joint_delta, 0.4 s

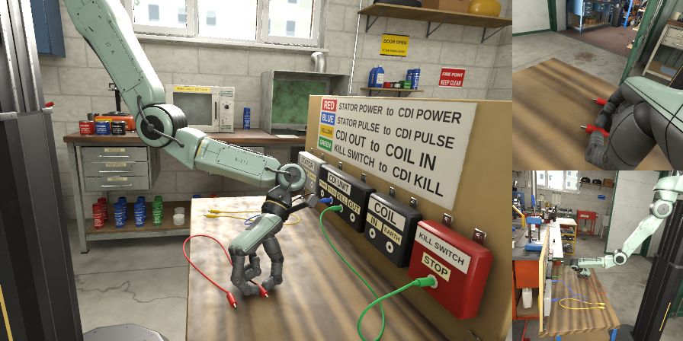R joints 21 22 55 -38 -99 157, 460 -325 -1, 8 -41 -91, -98 -20 0, 0, tips 23 41 128, 25 66 130, 8 53 78, -13 49 70. Torso joints 757. Base. Camera 337 -809 395, 21 94 -26, 98 -20 4

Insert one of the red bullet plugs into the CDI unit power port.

R474470600486459438501t500505498i501496498m500501497r500502497 B500500500
